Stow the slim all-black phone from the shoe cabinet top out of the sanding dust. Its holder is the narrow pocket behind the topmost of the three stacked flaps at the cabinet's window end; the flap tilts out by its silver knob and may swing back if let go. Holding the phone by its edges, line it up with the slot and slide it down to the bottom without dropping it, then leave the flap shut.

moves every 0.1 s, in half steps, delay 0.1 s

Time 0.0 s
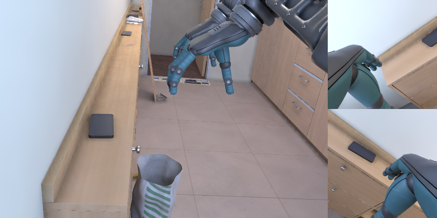C523 R528561495499600500400499493096t515488623i521606624m504606625r487607622e633508539 L521551401500600499600500506096t515512623i521394624m504394625r487393622e562518314

hold
Rm500498500
Ri498500500m500481499r500489501
Ri496500500m500456485r500458494
Ri495500500m502446462r502437467
Rm502461457r503451448
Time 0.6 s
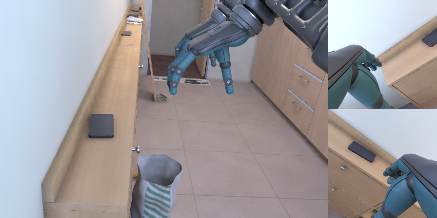C523 R528561495499600500400499493085t515488623i518605624m504570616r487575619e633508539 L521551401500600499600500506096t515512623i521394624m504394625r487393622e562518314

Ri498500500m502484471r502480459
Rr501497481
Rm500499494r500499493
Rm500500495r500500495
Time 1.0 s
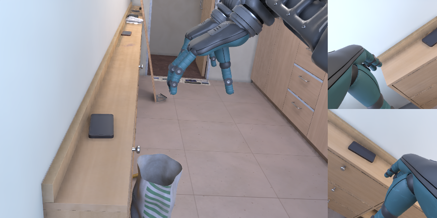C523 R528561495499600500400499493072t515488623i515605624m506544579r490540571e633508539 L521551401500600499600500506096t515512623i521394624m504394625r487393622e562518314

B500496500
B500484500
B500468500
B499453500
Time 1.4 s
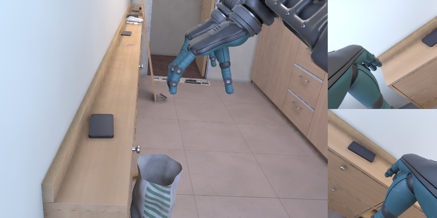C523 R528561497499600500400499493072t515488623i515606624m506544574r490540567e633508545 L521551404500600499600500506096t515512623i521394624m504394625r487393622e562518319

B499443500
B499438501
B499439501
B499445500
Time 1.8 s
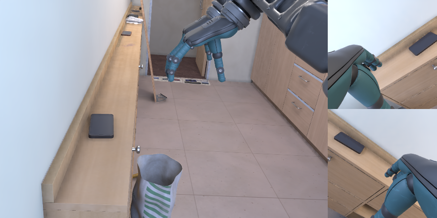C523 R527561521499600500400499493072t515488623i515606624m506544574r490540567e631508569 L520551427500600499600500506096t515512623i521394624m504394625r487393622e561518343

B500455500
B500470500
B500486500
hold
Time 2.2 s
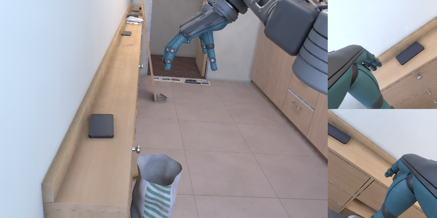C523 R526561537499600501400499493072t515488623i515606624m506544574r490540567e631508582 L519551444500600499600500506096t515512623i521394624m504394625r487393622e560518356

hold
hold
hold
hold
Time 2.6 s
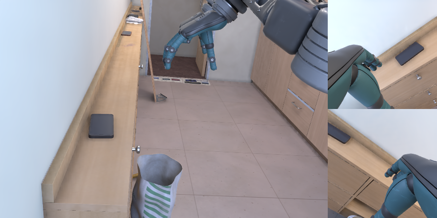C523 R526561537499600500400499493072t515488623i515606624m506544574r490540567e631508582 L519551444500600499600500506096t515512623i521394624m504394625r487393622e560518356

hold
hold
R500508500e500508500 L500508500e500508500
R500522500e500522500 L500522500e500522500
R500538500e500538500 L500538500e500538500
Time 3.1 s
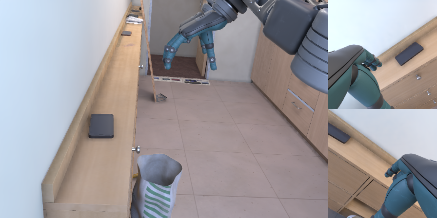C523 R526562537499600500400499493072t515488623i515606624m506544574r490540567e631509582 L519552444500600499600500506096t515512623i521394624m504394625r487393622e560520357

R500550500e500546500 L500550500e500548500
R500560500e500548500 L500560500e500554500
R500556500e500548500 L500556500e500552498
R500548500e500548500 L500550500e500550500
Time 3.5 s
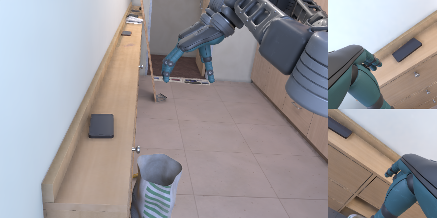C523 R526573537499600500400499493072t515488623i515606624m506544574r490540567e630519582 L519563444500600499600500506096t515512623i521394624m504394625r487393622e560530356

R500544500e500548500 L500544500e500548500
R500546500e500548500 L500546500e500546500
R500544500e500548500 L502542500e500544500
R500532500e502544500 L500532500e500538502
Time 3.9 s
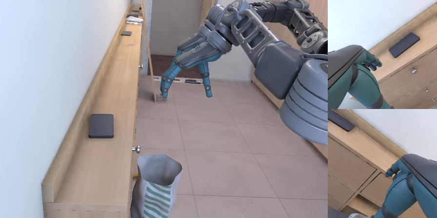C523 R526582537499600500400499493072t515488623i515606624m506544574r490540567e630528582 L519572444500600499600500506096t515512623i521394624m504394625r487393622e560540356

R500516500e502526500 L500516500
hold
hold
hold
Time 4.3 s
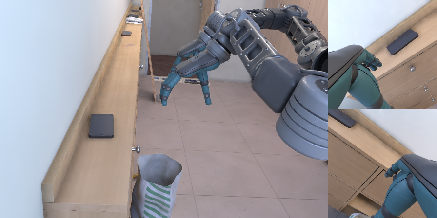C523 R526585537499600500400499493072t515488623i515606624m506544574r490540567e631532582 L519575444500600499600500506096t515512623i521394624m504394625r487393622e560543357

hold
L500500500
R499498494t500505501i500496501 L500500500500502502500t500490501i500510501m500511500r500511500
R495492483498500500500 L498502502497508504500t500489501i500512501m500512500r500512500
R489486463t500506501i500495501 L497506504493516507500t500487501i500513500m500512500r500511500
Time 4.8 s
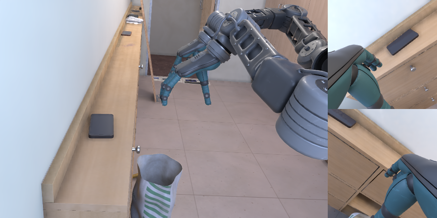C523 R526585537499600500400499493068t515491624i515603625m506544574r490540567e630533582 L519575444499600499600501505090t515506624i521401626m504400625r488400622e560543356

R481482443498498500500t500506501i500493501r500500499 L497508505490524510500t500488500i500511500m500512500r500512500
R477480434t500502500i500498500 L495508505489528514500t500488500i500512500m500512500r500512500
R479482441 L495508503489526512500t500489500i500512500m500512500r500512500
R482486449 L495510503490524510500t500489500i500510500m500511500r500511500
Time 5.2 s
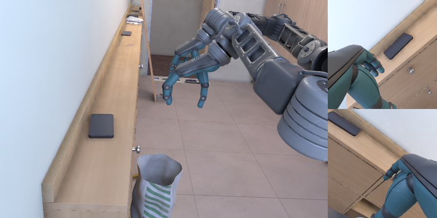C523 R523582527500600499400499492059t515496625i515597625m506544574r490540566e620546584 L518576445493600494599507491063t515493625i521415625m504414625r488414622e560543355

R483488454500500498500 L497510504492522509500t500494500i500503500m500502500r500506500
R481488453 L497508504492520511500t500501500i500501500m500501500r500501500
R481488451 L497508504492520511500t500499500i500502500m500502500r500501500
R468488428504498501500 L494514507485530515500t501485498i500510499m500507499e504496489
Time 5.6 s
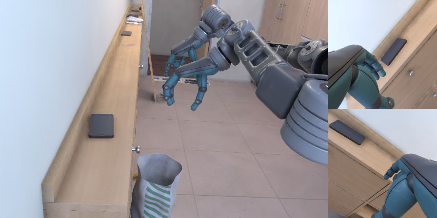C523 R518578516500600499400500493061t515495624i515599625m506544574r490540566e598571577 L517578445483598488595513473048t515485625i521423625m504422625r488422622e561543353

R450488396510496500500e369534414 L492524511479544522500t500499500i500501500m500501500e505498485
R431490368516496501500e353516390 L487532512471554531500t500501500m500499500e506500483
R422496362522496502500e364496378 L485540511471554533500m500499500e506506483
R419510367528496504500 L487548516468552534500
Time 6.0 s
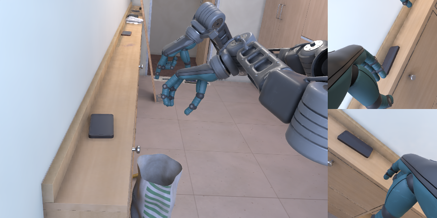C523 R508576496500600506400501491061t515495624i515599625m506544574r490540566e572575557 L514583447462591481579521443041t515481624i521425625m504424625r488424622e562543350

R413520374532496504500 L486552518468550536500
R407530377535496507500 L484558519467548540500
R404538382539496508500 L482564519467546542500
R404546389542496506500 L480572520466542546500e494528511
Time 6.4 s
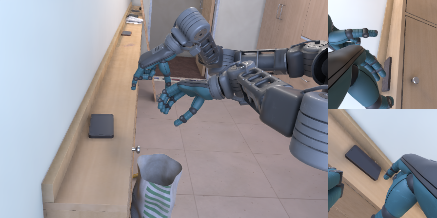C523 R490580471497596529401501489061t515495624i515599625m506544574r490540566e554571529 L510593450434572480549522415041t515481624i521425625m504425625r488424622e562547350

R405550397544496507500 L477578522467538550500e490538518
R412548411539496508500 L475584523467532552500e486546528
R425544428533494507500 L474588525469528551500
R445538452524496505500 L476584526474522548500
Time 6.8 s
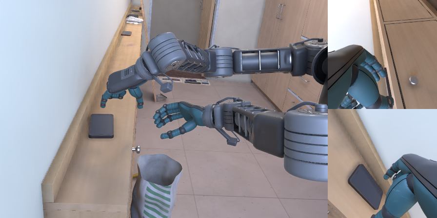C523 R471588452493583555401500487061t515495624i515599625m506544574r490540566e548565500 L505608455410541487519511403041t515481624i521425625m504425625r488424622e560556355

R462522468516496503500 L481566523479518543500
R477518485508498502500 L484554517485512532500e498544530
L487538512491508523500e499528524
L493520507495504513500
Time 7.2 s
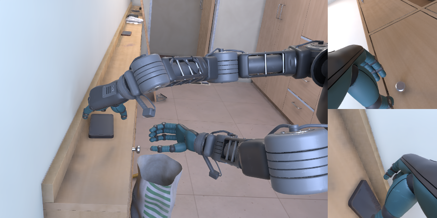C523 R465592446491577564401500486061t515495624i515599625m506544574r490540566e549562490 L501620460401514494507501400041t515481624i521425625m504425625r488424622e559565361

hold
hold
R500502498500500500500
hold
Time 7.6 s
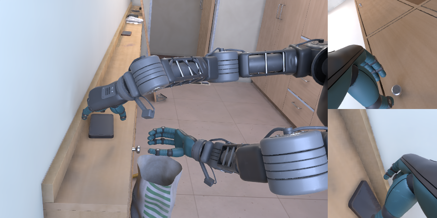C523 R465592447491577563401500485061t515495624i515599625m506544574r490540566e549563491 L500622460401510495505500400041t515481624i521425625m504425625r488424622e559566362

R500504502t500502501i500497501 L498500500
R499510506t500508501i500491501m500500499 L490504500
R496520509t500503501i500497501m500499500 L480506500
R495532515t500509501i500491501m500500498r500501499 L467510499
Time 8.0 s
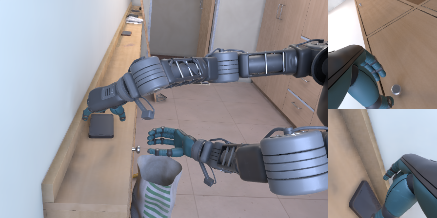C523 R465593447491577563401500485056t515498625i515595626m506544574r490540566e549563491 L500622460401510495505500400041t515481624i521425625m504425625r488424622e559566362

R494540519502498500500t500499500i499500500m500500501r500501500 L460510498
R494542517t500506500i500492500m500500499r500500499 L459510500500500498500e502516502
R496538509t500513500i501486500m500500497r500500497 L467506499e505524497
R499530504t499496499i500506499m500500499r500499500 L478504500
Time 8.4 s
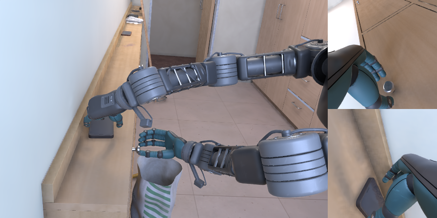C523 R463601450490576564401500484045t515505626i515586627m506543573r490540565e550568494 L492624460401511495505500400041t515481624i521425625m504425625r488424622e559570363

R500524502t500491499m500500502r500500502 L486502497
R500520502
R499512504i500505499
R500504502 Lm500499501
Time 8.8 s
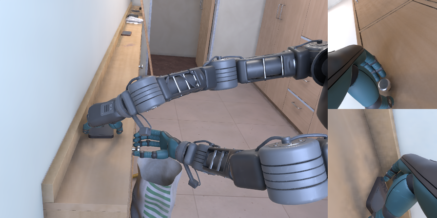C523 R463606451490576564401500484055t515499625i515595626m506543574r490540566e550570494 L489624460401511495505500400041t515481624i521425625m504425625r488424622e559571363

hold
Ri500499500
Rt500499499i500499500
Rt500500499i500497500 Lt500498500i500502500m500502500r500503500
Rt500504500i500494500 Lt500495500i500505500m500505500r500505500
Rt500506500i500494500 Li500505500r500505500
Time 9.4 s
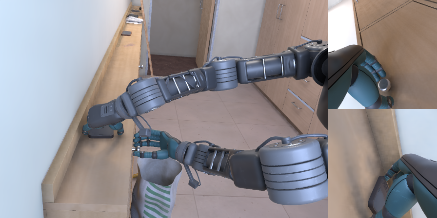C523 R463606451490576564401500484055t515499624i515594625m506543574r490540566e550570494 L489625460401511495505500400039t515480624i521426625m504426625r488425622e559571363

Rt500507500i500494500 Lt500496500i500505500m500505500r500505500
Rt500506500 Lt500496500i500505500m500505500r500505500
Rt501510500i501488500m500500499r500500499 Li500505500m500505500r500505500
Rt502518500i502480500m500500497r500500497 Lt499496500i500505500m500504500r500505500
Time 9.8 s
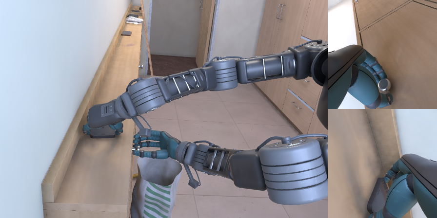C523 R463606451490576564401500484046t514505624i514589625m506543574r490540566e550570494 L489625460401511495505500400027t516475624i521433625m504432625r488432622e559571363

Rt502520499i502479499 Lt499496500i500505500m500504500r500505500
Rt501515500i501484500m500500497r500500497 Lt500496500i500505500m500504500r500505500
Rt501513500i501487500m500500497r500500497 Lt500496500i500505500m500504500r500505500
Rt501511500i501488500m500500497 Lt500495500i500506500m500504500r500505500
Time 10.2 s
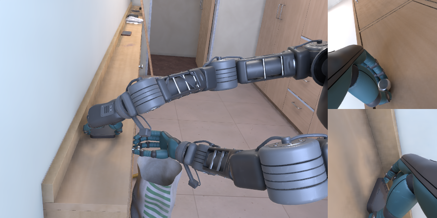C523 R463606451490576564401500484044t515506624i515587625m506544571r490541562e550570494 L489625460401511495505500400017t515471624i521439626m504437625r488439622e559571363

Rt501512500m500500497r500500497 Lt500501500i500501500m500504501r500505500
Rt501514500i501486500m500500497 Lm500504500r500506500
Rm500500497r500501497 Lm500504500r500506500
Rt501515499i501485499m500500497 Lm500505500
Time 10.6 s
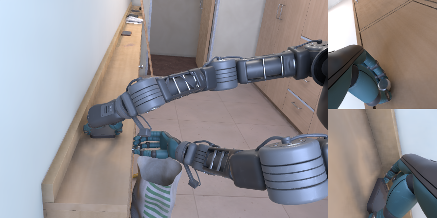C523 R463606451490576564401500484045t515506624i515587626m506544567r490541559e550570494 L489625460401511495505500400015t515471625i521440626m504442625r488445622e559571363

Rt501517499i502483499r500501498
Rt501518499i502482499m500501498r500501499 Lm500504501
Rt501516499i502484499r500501499 Lt501490498i500506498m500501499
Rt501514500i501486500r500501499 Lt502477492i499514495m500504497
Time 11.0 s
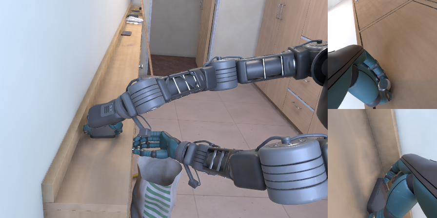C523 R463606451490576564401500484045t515506624i515587625m506544564r490542557e550570494 L489625460401511495505500400013t515471625i521440626m504447625r488448622e559571363

Rt501513500i501487500 Lt504467486i499520492m500507496
Rt501512500i501488500 Lt503473489i499518493m500505498
R504502503498496500500t501514500i501486500 L505502503501500504500t503479492i499516494m500501500r500501499
R511502508498490500500t501516499i502484499 L511508504500500510500t503475490i498518493
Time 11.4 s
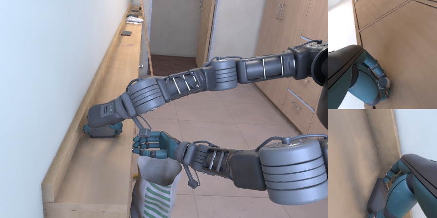C523 R463606451490576564401500484045t515506624i515587626m506545563r490543556e550570495 L489624459401511495505500400004t515466623i522441625m504453622r488449622e560571363

R523502519500478500500t501517499i502483499e498508571 L524516505498500520500t504472488i498521491m501501499r500499500
R535502530500468500500t501518499i501482498 L536526505498500530500t505470486i499522490m501503497
R546504536500462498500t501517500i501484499 L547536508497500536500t505471487e523576509
R552504537500460498500t501515500i501485499 L560546508498502540500t506470486i503521492m500505497e535596507
